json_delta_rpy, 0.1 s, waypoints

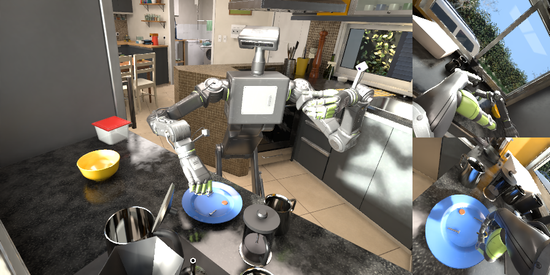R 549 -312 52, -4 -2 -100, 82 58 -4, 0, tips 18 38 106, 20 53 107, 7 45 65, -11 42 57, -22 41 52. L 457 48 356, -28 -96 -6, -96 27 5, 96, tips 15 12 123, 21 -106 124, 4 -106 125, -13 -107 122, -28 -104 102. Camera 1185 -361 584, -89 9 -45, 9 100 3

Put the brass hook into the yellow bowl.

{"right": {"position": {"x": -2.2, "y": -3.5, "z": 3.7}, "rotation": {"roll": -0.5, "pitch": -0.2, "yaw": 0.3}, "thumb": {"thumb_x": -0.1, "thumb_y": 2.3, "thumb_z": -1.6}, "index": {"index_x": 0.3, "index_y": -2.5, "index_z": -1.4}, "middle": {"middle_x": 0.0, "middle_y": 0.1, "middle_z": 0.0}, "ring": {"ring_x": -0.2, "ring_y": 0.2, "ring_z": -0.3}, "little": {"little_x": 0.6, "little_y": -0.8, "little_z": 0.2}}, "left": {"position": {"x": -0.5, "y": 0.6, "z": 0.1}, "rotation": {"roll": 0.0, "pitch": -0.1, "yaw": 0.0}}}
